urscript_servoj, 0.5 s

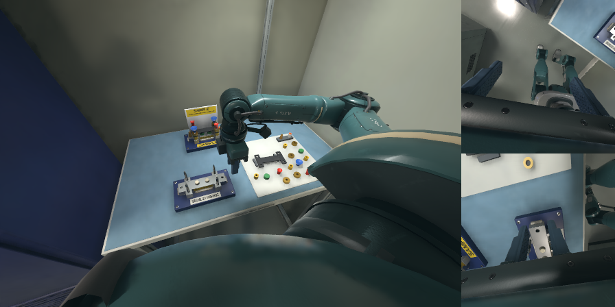R joints 69 61 -70 128 -97 97 -8, 354 -230 100, 1 0 -100, -95 30 -1, 31. L joints 148 56 -109 121 -48 99 -116, 300 217 336, 0 0 -100, 0 -100 0, 110. Torso joints 453. Base. Head -34 46. Camera 96 -46 478, 58 -40 -71, -57 -82 0
servoj([1.2035, 1.0703, -1.2148, 2.2401, -1.6973, 1.6943, -0.1375]) # right
rq_move(183) # right
servoj([2.5810, 0.9696, -1.9069, 2.1173, -0.8364, 1.7345, -2.0272]) # left
rq_move(0) # left
set_torso([0.453])
set_base([0.000, 0.000, 0.0000])
set_head([-0.6007, 0.7949])

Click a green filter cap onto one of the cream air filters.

servoj([1.0317, 1.4670, -1.2417, 2.3051, -1.7576, 1.4528, -0.4271]) # right
servoj([2.5807, 0.9695, -1.9072, 2.1172, -0.8373, 1.7347, -2.0275]) # left
set_head([-0.5987, 0.7937])
